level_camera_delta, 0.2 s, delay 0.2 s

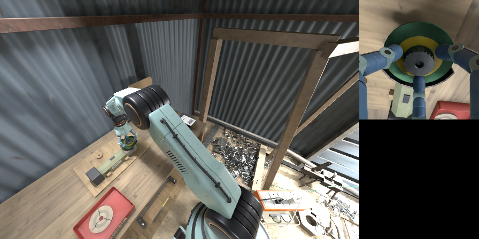R -325 608 473, 1 100 0, 62 0 -79, 48, tips 0 -32 147, 27 16 146, -28 16 147. Base. Camera 720, 0 67 74, 100 0 0

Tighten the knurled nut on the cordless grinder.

R500500500500499500490t500505500i496498500m505497499
